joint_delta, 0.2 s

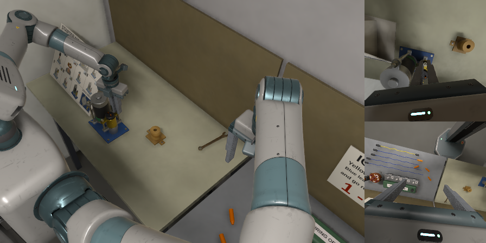R joints -6 122 26 114 -54 91 -146, 424 -428 537, 0 0 -100, 0 100 0, 128. L joints 90 54 -115 114 79 -67 -101, 523 310 124, 0 0 -100, 30 -96 0, 12. Torso joints 879. Base. Camera 11 -585 1202, 47 45 -76, 69 -72 1

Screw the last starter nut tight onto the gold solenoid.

L500500500499501500494515 B500500500
